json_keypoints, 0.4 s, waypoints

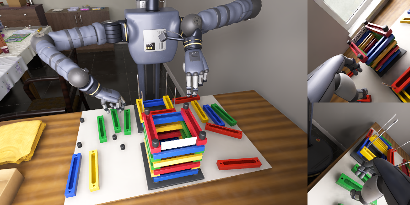R 422 -254 57, 0 0 -100, -12 99 0, 36, tips 15 21 124, 24 72 125, 6 72 126, -10 40 66, -22 39 60. L 560 41 219, 2 8 -100, -98 20 0, 42, tips 15 -18 124, 23 -75 126, 6 -75 126, -10 -40 66, -21 -39 60. Base. Camera 1057 -193 564, -78 15 -61, 20 98 0
{"right": {"points": [422.6, -254.3, 176.9, 425.6, -282.2, 56.9, 418.8, -226.5, 56.9], "thumb": [15.1, 21.1, 124.4], "index": [23.6, 72.3, 125.2], "middle": [6.2, 72.3, 125.5], "ring": [-10.0, 40.2, 66.3], "little": [-21.6, 39.3, 59.7]}, "left": {"points": [557.9, 31.4, 338.2, 530.0, 46.7, 218.4, 590.6, 34.4, 218.7], "thumb": [15.0, -18.2, 124.5], "index": [23.5, -75.0, 125.5], "middle": [5.8, -75.0, 125.8], "ring": [-9.7, -39.8, 65.6], "little": [-21.4, -39.1, 59.6]}, "base": [0.0, 0.0, 0.000]}

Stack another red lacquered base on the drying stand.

{"right": {"points": [422.3, -255.0, 175.1, 425.4, -283.1, 55.2, 418.6, -227.1, 55.1], "thumb": [15.2, 21.0, 124.9], "index": [23.5, 72.3, 125.6], "middle": [6.2, 72.5, 125.6], "ring": [-10.0, 40.2, 66.4], "little": [-20.8, 39.4, 59.1]}, "left": {"points": [591.4, 133.2, 247.2, 571.9, 163.5, 128.6, 628.2, 136.9, 128.9], "thumb": [14.5, -17.5, 124.5], "index": [23.5, -74.6, 125.5], "middle": [5.8, -75.1, 125.8], "ring": [-9.7, -39.9, 65.9], "little": [-21.2, -39.1, 59.7]}}
